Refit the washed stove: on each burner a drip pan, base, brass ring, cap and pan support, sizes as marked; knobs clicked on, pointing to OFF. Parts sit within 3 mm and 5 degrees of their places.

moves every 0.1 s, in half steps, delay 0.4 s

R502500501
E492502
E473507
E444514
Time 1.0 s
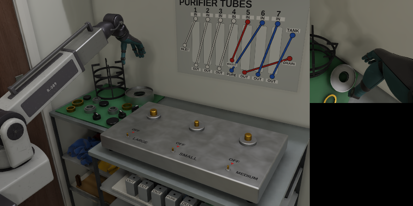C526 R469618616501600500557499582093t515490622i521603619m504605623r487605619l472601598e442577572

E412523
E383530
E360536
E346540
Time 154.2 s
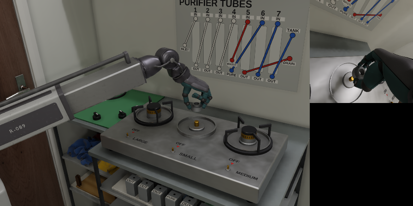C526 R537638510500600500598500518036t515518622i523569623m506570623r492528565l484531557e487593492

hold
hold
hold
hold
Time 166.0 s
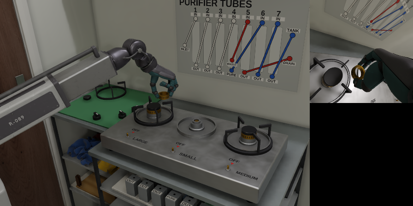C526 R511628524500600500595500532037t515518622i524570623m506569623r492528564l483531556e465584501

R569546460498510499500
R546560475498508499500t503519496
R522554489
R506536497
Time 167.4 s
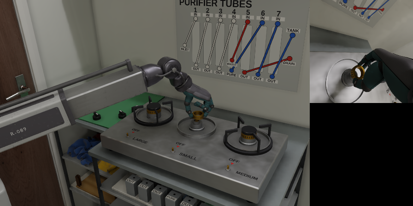C526 R537642508500600500598500518037t516518622i524570623m506569623r492528564l483531556e487596491

hold
Rt501520496
hold
hold
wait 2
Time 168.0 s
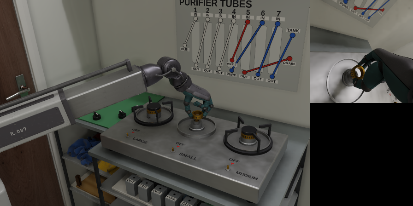C526 R537642509500600500598500518037t516518622i524570623m506569623r492528564l483531556e487596492

R497506501
R494512499
R494514499
R496512500
R499510502
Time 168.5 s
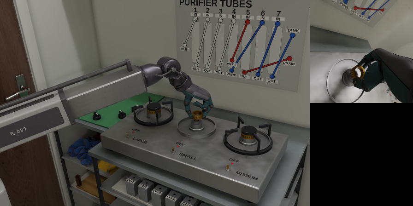C526 R537642509500600500598500518037t516518622i524570623m506569623r492528564l483531556e487596492

R502510501
R500508500
R499506502
R499506502t500520495
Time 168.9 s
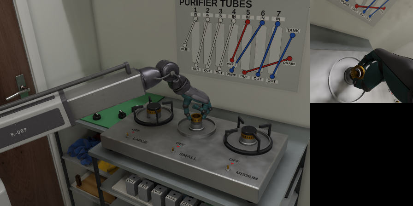C526 R536645508500600500598500518037t516518622i524570623m506569623r492528564l483531556e486599491

R502508501
hold
hold
hold
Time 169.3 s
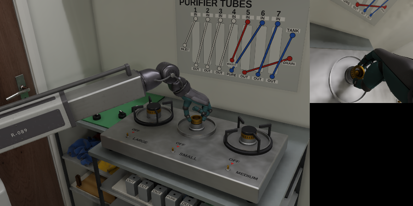C526 R536647509500600500598500518037t515518622i524570623m506569623r492528564l483531556e486600491

Rt501510498i499494499m500495498r500500499
R500498500t501500500i500501500m500501500r500500499l500500499
Rt500499500r499500500l499500500
R501494503i500501500m500501500r499500500l500500501
R499478502t499500500m500501500r500500501l500500501
R495460504500498500500t500499500i500501500m500501500r501500500
R479442514500496500500t500496500i500505500m500505500l501500501
R459432525500492500500t500494500i500510500m500511500r500500504l500500506
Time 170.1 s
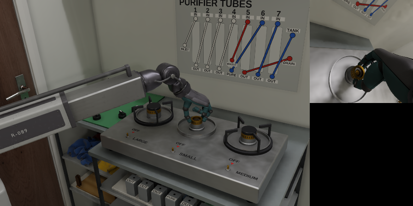C526 R536647508500600500598500518040t515516622i524571623m506571623r492528564l483531556e486600491

R435440540500486500500t500492500i500513500m500513500r499502509l500500509
R418460551502482501500t500493500i500511500m500512500l499501510
R406478556502480501500t500496500r499501504l500501505
R404490559500478500500t501500500m500503500r499501503l500501504
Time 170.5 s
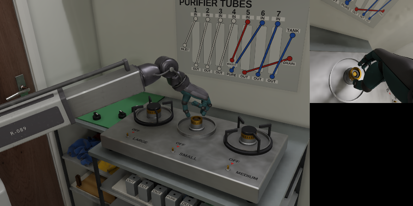C526 R533637510500600500598500520046t515513622i524574623m507574623r493528565l483531557e482591493

R405500562499478502500r500501503
R408506561499480502500t500501500r500501503
R408510561499480502500l500501502
R407512563502478501500r500500501l500501502
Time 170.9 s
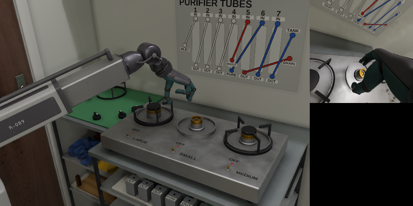C526 R515629521501600501594499533066t515506622i524587623m507587623r492530574l482532566e465586498

R410514565502478501500
R412516566501480503500
R413518569499480502500l500500501
R414518570500478500500
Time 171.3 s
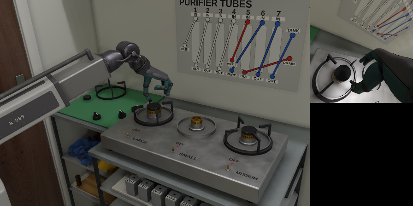C526 R494631534501600500588500547065t515507622i524587623m507587623r492531577l482532569e449588506

R416516571502478501500
R417516573501480503500
R421516575501480503500
R421518578502478501500
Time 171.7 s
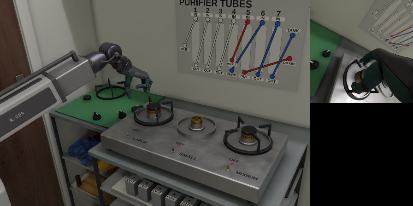C526 R472635551501600500578499562065t515507622i524587623m507587623r492531578l482533570e434591514

R423516579502478501500
R425516580500478500500
R428516582499480502500
R429516584501480503500
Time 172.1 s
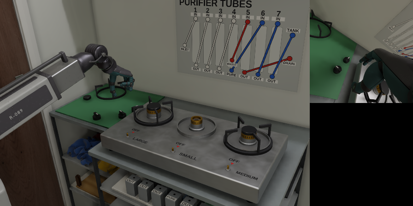C526 R457638565500600500569500572065t515507622i524587623m507587623r492531578l482533570e422594525

R429516584502478501500
R431518585502478501500
R434520587502480501500
R436520588502480501500
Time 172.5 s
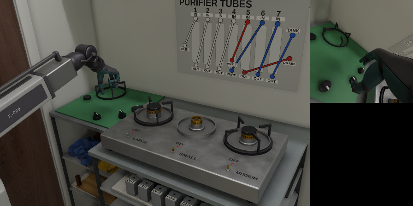C526 R440641582500600499557500582065t515507622i524587623m507587623r492531578l482533570e412596539

R436520588502480501500
R436524588502480501500
R439530587502480501500
R443534585502480501500
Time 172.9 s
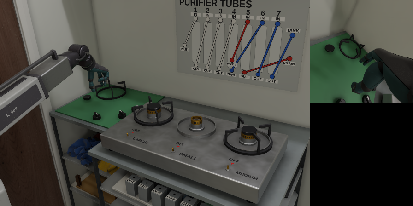C526 R425645601501600500543500590065t515507622i524587623m507587623r492531578l482533570e404600554

R450542575500482500500
R459548562502486501500
R478544536502492501500
R493534512
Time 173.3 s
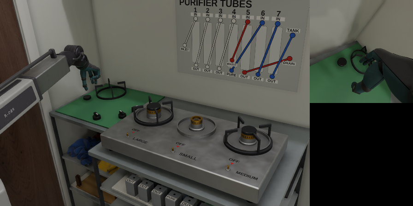C526 R411651620501600500529500596065t515507622i524587623m507587623r492531578l482533570e396605571

R502518501
hold
hold
hold
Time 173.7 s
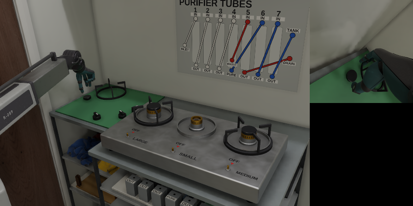C526 R403660631501600500521500598065t515507622i524587623m507587623r492531578l482533570e393612579

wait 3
R504500497
R505500496
hold
R503498499
hold
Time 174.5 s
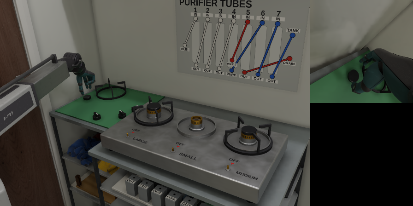C526 R403662631500600500521500598065t515507622i524587623m507587623r492531578l482533570e393613579

R503502499t500502500i500499500m500498500
R503510499t500506500i500495500m500495500
R503522499t500509500i500492500m500492500
R501532498t500511500i500490500m500490500
R501538498i500489500m500489500
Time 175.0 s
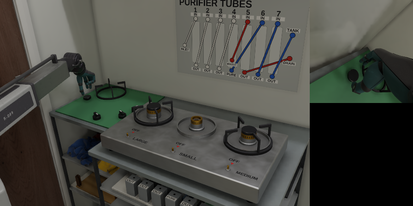C526 R403662631500600500521500598065t515507622i524587623m507587623r492531578l482533570e393613579

R502532501t500505500i500490500m500495500
R502520501t500504500i500495500m500495500
R503510499t500495500m500499500
R503506499t501502499i499497500m500496499r500500498l501500499
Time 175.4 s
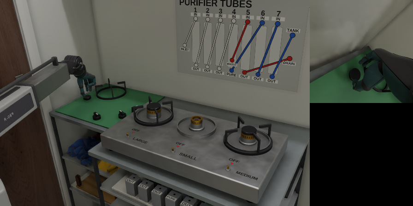C526 R403667631500600500521500598046t515517622i524578623m507578623r492531578l482533570e393619579

Rt501505498i499495499m500496499r500499496l501499497
Rt501511498i499491499m500492498l501499496
Rt501512498i499491499m500492499r500499496l501499496
Rt501513498r500499496l501499496
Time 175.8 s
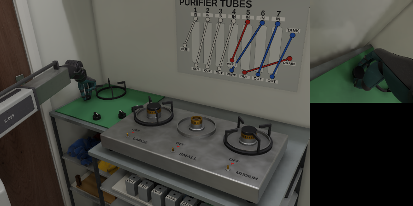C526 R403671631500600500521500598040t515517622i524572623m507573623r492531578l482533570e393621579

R503496499t501516497i499491498m499492498r500499496l501500496
R503482499t501517496m499492497r500499496l501500496
R505462496t501519496i499491498m499491497r500499496l501500497
R518440483499504502500t501520495i499490498m500491497r500499496l501500497
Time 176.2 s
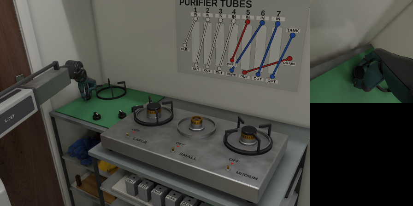C526 R403671631500600500521499598037t515517622i524568623m507569623r492530574l482531565e393621579

R534424471500508500500t501521495m500490497r500499496l501500497
R550426454500512500500
R562436445500516500500i498489498r500500497
R571446436500518500500
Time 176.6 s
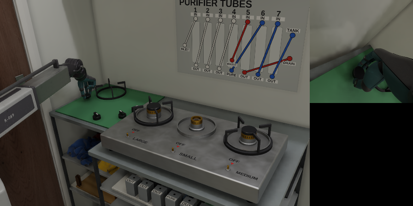C526 R404666630500600500521500598036t515517622i524568623m506569623r492529569l483531561e394615578

R575456434500518500500
R578464431499520502500t502520496i499490498r500500497l500500499
R579468429497520501500t502518496m500491497
R579472429498520499500i499491498
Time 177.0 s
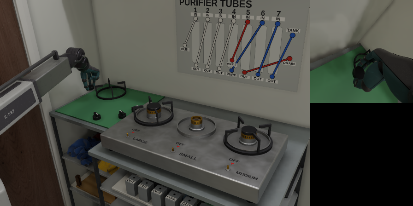C526 R417650618500600501532499595036t515518622i524568623m506569623r492528566l484531558e402603567

R579476429500520500500t501517496m500492497r499501498
R580478428500520500500t501516497
R580482428498520499500
R580482428498520499500t502518496
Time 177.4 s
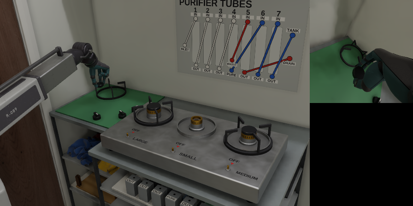C526 R432643605500600500544500590036t515517622i524568623m506569623r492528564l483531556e412597555

R579482429498520499500
R579482429500520500500t502520495m499491497
R581482430500520500500
R580482428498520499500i498490498
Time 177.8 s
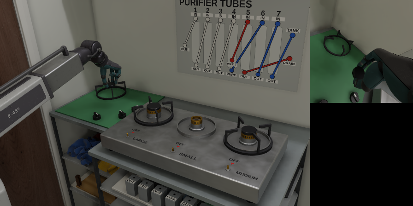C526 R449639589500600500557500582036t515517622i524568623m507569623r492529564l483531556e423593542

R580482428498520499500t501519496
R579482429498520499500
R579482429498520499500
R579482429500520500500
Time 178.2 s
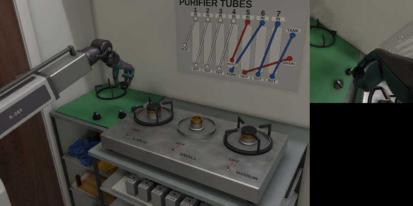C526 R466635574499600501569500572036t515518622i524568623m506569623r492529564l483531556e435590531

R579482429500520500500
R579482429498520499500
R581482430499520497500t501518496i499490498
R582482428499520497500
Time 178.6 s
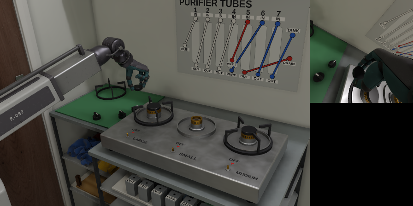C526 R483631558500600500579500561036t515518622i523568623m506569623r492529564l483531556e447587520

R580484428498520499500
R579488429500520500500
R579492429500520500500
R580496428498520499500
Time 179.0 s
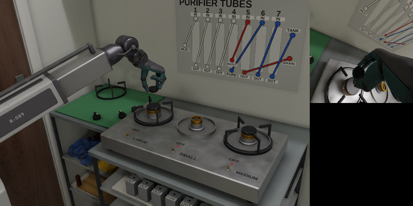C526 R500627542500600501587500549036t515517622i524568623m506569623r492529564l483531556e459584510

R580502428498520499500
R578514431498520499500
R574528435500520500500
R556546451501516498500
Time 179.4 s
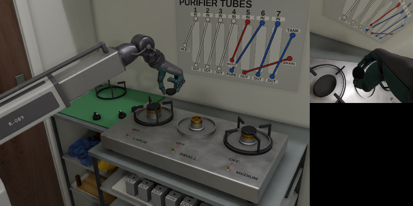C526 R517625526500600501594500535036t515517622i524568623m506569623r492529564l483531556e473581500

R538558468499510497500
R518552484498504499500
R505536496
R499516502
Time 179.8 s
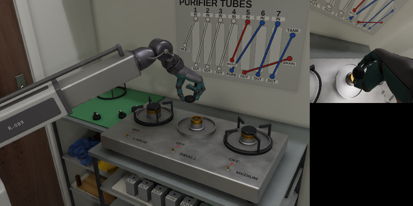C526 R534629511499600501598500521036t515518622i524568623m506569623r492529564l483531556e486586492

hold
R499500502
hold
hold
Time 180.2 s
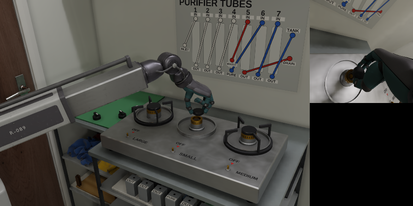C526 R537639508500600500598500518036t515517622i524568623m506569623r492529564l483531556e487593491

Rt500518496
R498500504
hold
hold
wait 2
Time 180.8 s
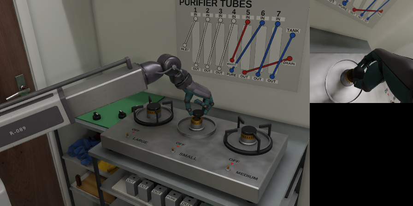C526 R537639508500600500598500519036t514518622i524568623m506569623r492529564l483531556e487594491

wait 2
R495504504
R494510506
R494512506
R497510505
R498508504
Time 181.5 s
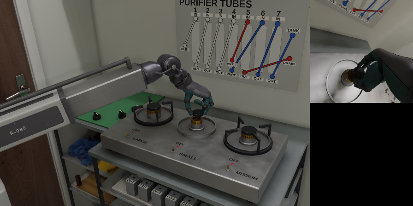C526 R536640509500600500598500519036t514518622i524568623m506569623r492529564l483531556e487594491

R501508503
R502508501
R500508500
R500508500
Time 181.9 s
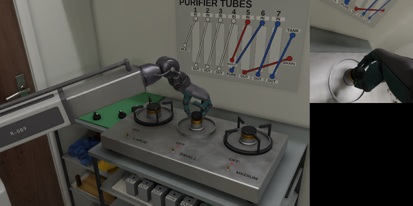C526 R536642509500600500598500518036t514518622i524568623m506569623r492529564l483531556e486596492

R499506502
R499504502
hold
hold
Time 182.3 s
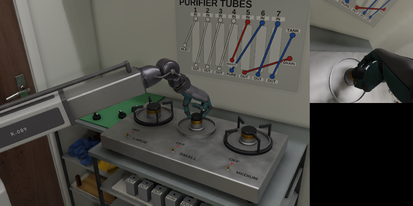C526 R536644509500600500598500519036t514518622i524568623m506569623r492529564l483531556e486598492

Rt501513498i499493499m500493498r500500499
R499498502t500504500i500498500m500498500r500500499
R499496502t500499500i500501500m500501500r499500500
R499494502r499500500
R501480503i500501500m500501500r500501500
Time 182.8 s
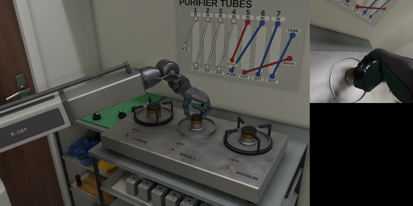C526 R536645509500600500598500519036t514517622i524568623m506569623r492529564l483531556e486598492

R498464508500498500500t500500499i500501500m500501500r500500499
R486456529501492498500t500498500i500504500m500505500r500500502l500500502
R475456555501482498500t501495500i500510500m500509500r500500503l500500505
R462468579499474497500t501493501i500513500m500511500r500502510l500500510
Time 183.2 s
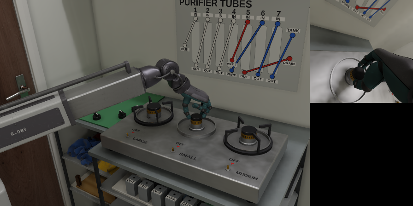C526 R536643510500600500598500519039t514516622i524569623m506570623r492529564l483531556e486596492

R457480593499470497500t501495500i500509500l500500506
R453488600502468496500t500499500l500501508
R451494599504468497500r499501503l500501506
R449500598504468497500t500502500r499501504l500501505
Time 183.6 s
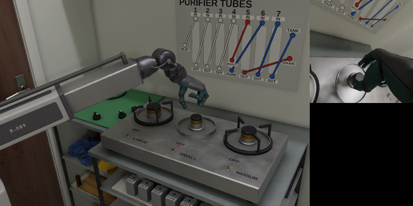C526 R531634520501600500595499530052t515512622i524579623m506579623r492529569l482531561e482589498

R448504597504468497500
R446506596504466497500l500501502
R445506593503466499500
R444506590503468499500
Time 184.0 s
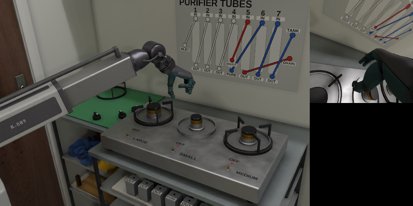C526 R520632541504600502585496552057t515511622i524583623m506583623r491531577l482531569e475589511

R440508590504468497500
R438508589504466497500
R435508586504466497500
R434508585504466500500
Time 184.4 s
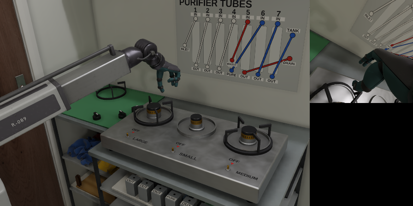C526 R508634562505600504570494571056t515512622i524583623m506583623r491532579l482532570e469590523

R430510583504466500500
R428510579504468500500
R427508576504468500500
R425508575504468500500
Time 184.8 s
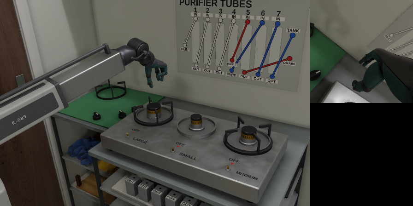C526 R494635581505600508550491586056t515512622i524583623m506583623r491532579l482532570e462592535

R423510574504466500500
R421510571504466500500
R420512568504468500500
R418516567504468500500
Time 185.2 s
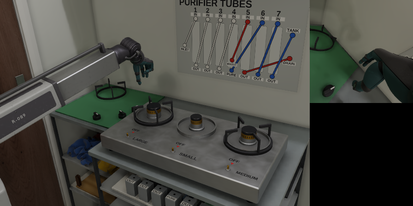C526 R477637598504599511528488595056t515512622i524583623m506583623r491532579l482532570e454595547

R418518567504468500500
R419520565504468502500
R421526562504470502500
R430536553504474502500
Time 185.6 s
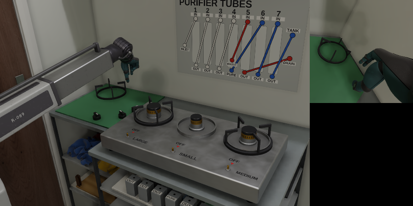C526 R457640615501599514500486599056t515512622i524583623m506583623r491532579l482532570e446598560

R443544542504478502500
R468540526504486502500
R488532509
R500516500
